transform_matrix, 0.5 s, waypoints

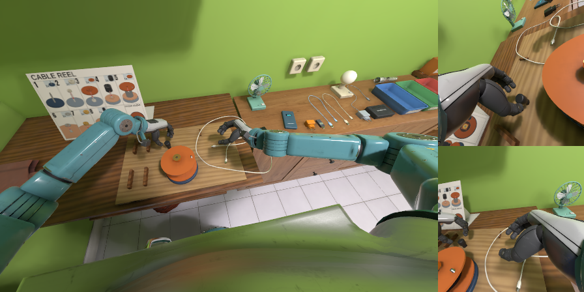R 468 -95 957, 19 74 -64, 97 -25 0, 36, tips 15 21 124, 24 72 125, 6 72 125. L 547 140 898, -1 0 -100, -76 65 1, 40, tips 15 -19 124, 24 -74 125, 6 -74 125. Base. Camera 118 -14 1414, 55 -11 -83, -20 -98 0
right matrix: 0.159 0.969 0.190 0.468 0.623 -0.248 0.742 -0.095 0.766 0.001 -0.643 0.957; gripper: 0.036; thumb: 0.015 0.021 0.124; index: 0.024 0.072 0.125; middle: 0.006 0.072 0.125
left matrix: -0.648 -0.762 -0.007 0.547 -0.762 0.648 -0.001 0.140 0.005 0.005 -1.000 0.898; gripper: 0.040; thumb: 0.015 -0.019 0.124; index: 0.024 -0.074 0.125; middle: 0.006 -0.074 0.125
base: 0.000 0.000 0.000

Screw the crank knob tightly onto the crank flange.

right matrix: 0.160 0.969 0.191 0.467 0.624 -0.249 0.741 -0.095 0.765 0.001 -0.644 0.957; gripper: 0.037; thumb: 0.015 0.020 0.125
left matrix: -0.646 -0.763 -0.004 0.547 -0.763 0.646 0.005 0.139 -0.002 0.006 -1.000 0.872; index: 0.024 -0.075 0.125; middle: 0.006 -0.075 0.125
